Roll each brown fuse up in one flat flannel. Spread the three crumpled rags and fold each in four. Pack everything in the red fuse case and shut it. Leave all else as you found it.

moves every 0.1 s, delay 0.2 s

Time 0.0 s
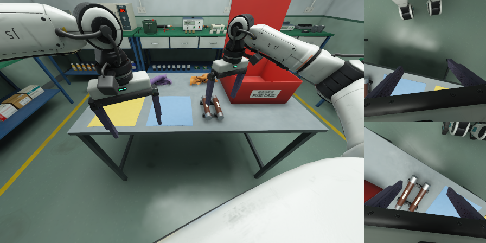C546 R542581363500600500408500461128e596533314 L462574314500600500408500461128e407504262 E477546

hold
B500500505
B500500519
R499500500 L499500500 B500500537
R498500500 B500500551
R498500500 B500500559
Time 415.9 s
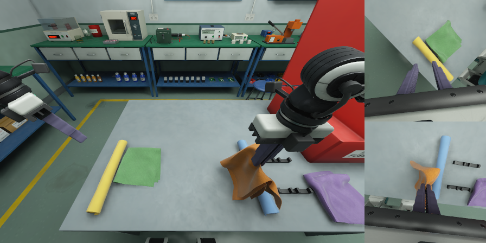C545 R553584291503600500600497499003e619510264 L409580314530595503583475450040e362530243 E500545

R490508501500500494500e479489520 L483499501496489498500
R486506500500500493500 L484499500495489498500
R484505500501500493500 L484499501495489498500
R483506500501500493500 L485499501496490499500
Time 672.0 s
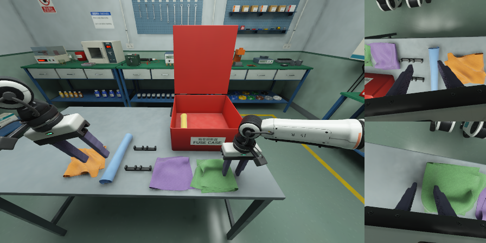C536 R552624323500600500400500499048e609533279 L421587318521597513403522492070e364527247 E500536

R505500500
R506500500
R506500500
R506500500
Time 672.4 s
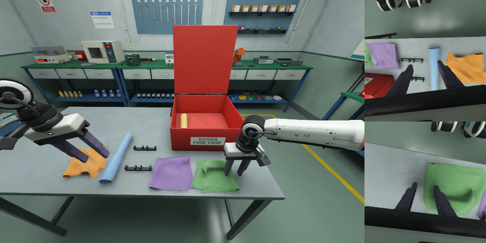C536 R555624323500600500400500499048e610534278 L421587318521597513403522492070e364527247 E500536

R505500500
R504500500
R503500500
hold
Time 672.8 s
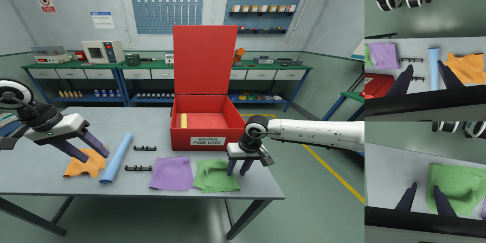C536 R557624323500600500400500499048e612534276 L421587318521597513403522492070e364527247 E500536

hold
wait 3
R498500500
R497500500
R495501500
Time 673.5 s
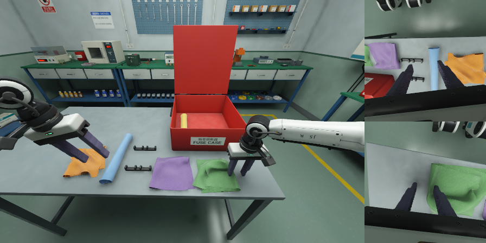C536 R558624323500600500400500499048e612534276 L421587318521597513403522492070e364527247 E500536

R493501500
R492500500
R492499500
R493500500
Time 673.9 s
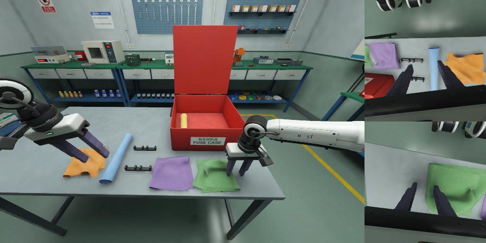C536 R555625323500600500400500499048e610534278 L421587318521597513403522492070e364527247 E500536

R492500500
R492500500
R493500500
R495500500
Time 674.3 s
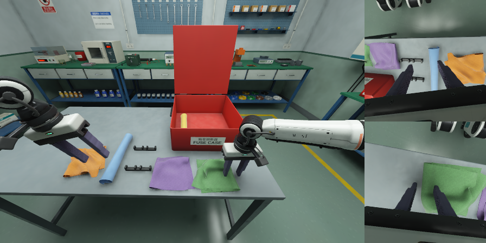C536 R552624323500600500400500499048e608534280 L421587318521597513403522492070e364527247 E500536

R496500500
R497500500
hold
hold
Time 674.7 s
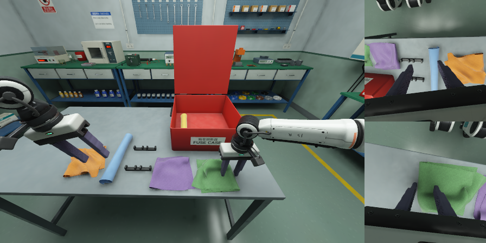C536 R549624323500600500400500499048e607534281 L421587318521597513403522492070e364527247 E500536

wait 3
R503500500500500500511
R505500500500500500512
R503500500500500501500
R501501500500500503500
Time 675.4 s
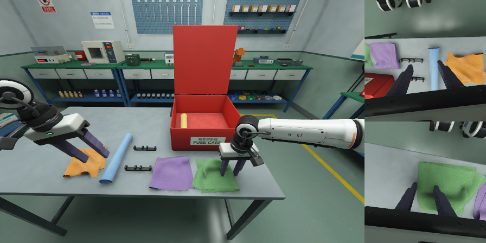C536 R550624323500600500400500500048e608534280 L421587318521597513403522492070e364527247 E500536

R500501500500500504500
R500501499500500504500
R500502499
R500503500500500501500
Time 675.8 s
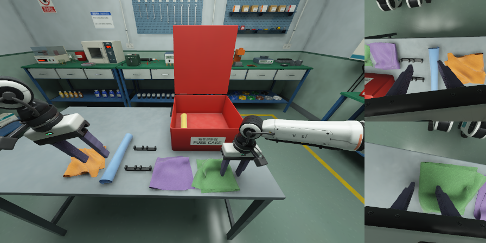C536 R551625323495600500400495500060e610535278 L421587318521597513403522492070e364527247 E500536

hold
hold
R500501500500500500494
hold
hold
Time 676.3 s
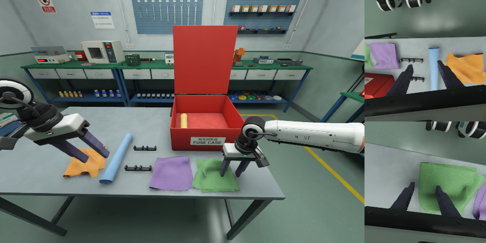C536 R551625323494600500400494500060e610535278 L421587318521597513403522492070e364527247 E500536

hold
R500501500500500500493
R499501500
R498501500500500501492
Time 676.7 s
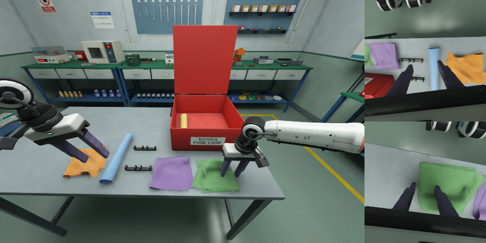C536 R550625323494600500400494499047e610535278 L421587318521597513403522492070e364527247 E500536

R496501500
R496501500500500501492
R495501500
R496501500500500502493
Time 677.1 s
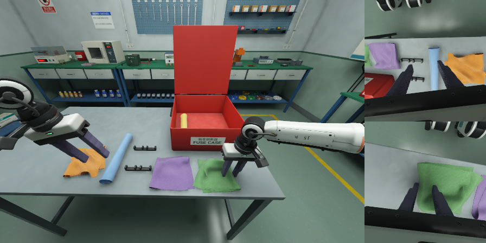C536 R549625323492600500400492499032e610536278 L421587318521597513403522492070e364527248 E500536

R495501500
R495501500500500502500
R495501500500500503500
R496501500
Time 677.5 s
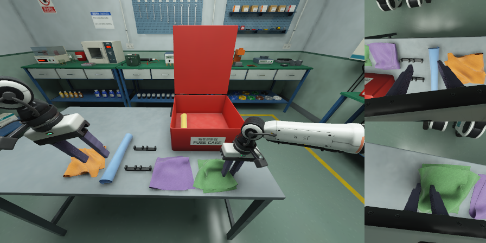C536 R547625323490600500401490499025e610536278 L421587318521597513403522492070e364527248 E500536

R497501500500500502500
hold
hold
hold
